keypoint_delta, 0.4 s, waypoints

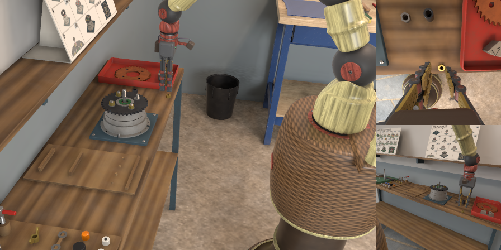R -38 737 1425, -1 100 0, 13 0 99, 30. Base. Camera 800, 3 54 84, 100 -6 0

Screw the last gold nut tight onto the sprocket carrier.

R504510507502500501502500501 B500500500
